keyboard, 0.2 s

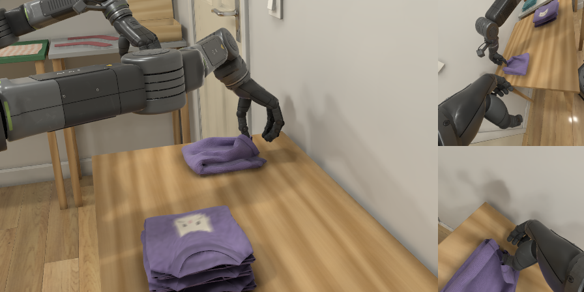R 64 438 1171, -9 100 -3, 96 10 26, 31, tips 15 24 125, 21 70 126, 4 70 125, -12 70 122, -27 72 109. L -214 326 1333, 0 100 -1, -81 0 59, 60, tips 15 -9 124, 21 -84 126, 4 -84 125, -12 -84 122, -27 -87 109. Base. Camera 489, -2 37 93, 100 5 0

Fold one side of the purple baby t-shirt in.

R> r5 i1 q1 l2 L> x1
